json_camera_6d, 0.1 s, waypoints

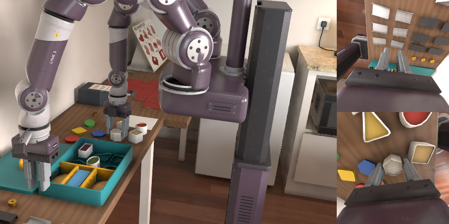R -197 77 1515, -6 93 37, 92 19 -33, 56. L -311 170 940, -6 93 36, -98 -13 18, 24. Base. Camera 669, 6 -93 -37
{"right": {"position": [-0.197, 0.077, 1.515], "rotation": [0.377, -0.318, 0.870, 0.924, 0.190, -0.331], "gripper": 0.056}, "left": {"position": [-0.311, 0.170, 0.940], "rotation": [-0.212, 0.344, -0.915, -0.976, -0.128, 0.178], "gripper": 0.024}, "base": [0.000, 0.000, 0.000]}

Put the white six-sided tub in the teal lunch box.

{"right": {"position": [-0.197, 0.076, 1.515], "rotation": [0.377, -0.319, 0.870, 0.924, 0.191, -0.331], "gripper": 0.015}, "left": {"position": [-0.312, 0.171, 0.939], "rotation": [-0.205, 0.350, -0.914, -0.977, -0.131, 0.168], "gripper": 0.024}, "base": [0.000, 0.001, 0.000]}
